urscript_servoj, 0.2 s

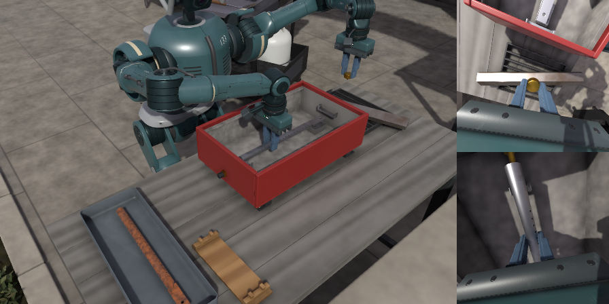R joints 107 13 -102 96 -72 80 -10, 409 12 84, -3 1 -100, -100 1 3, 21. L joints 144 70 -127 107 -70 100 129, 388 374 190, -1 0 -100, -99 -12 1, 24. Torso joints 277. Base. Camera 1074 -653 799, -62 47 -62, 62 79 -2
servoj([1.8679, 0.2202, -1.7877, 1.6724, -1.2642, 1.3968, -0.1692]) # right
rq_move(206) # right
servoj([2.5128, 1.2292, -2.2150, 1.8601, -1.2213, 1.7438, 2.2556]) # left
rq_move(199) # left
set_torso([0.277])
set_base([0.000, 0.000, 0.0000])

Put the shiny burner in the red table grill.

servoj([1.8478, 0.2203, -1.8016, 1.6786, -1.2869, 1.3747, -0.1641]) # right
rq_move(254) # right
rq_move(255) # left
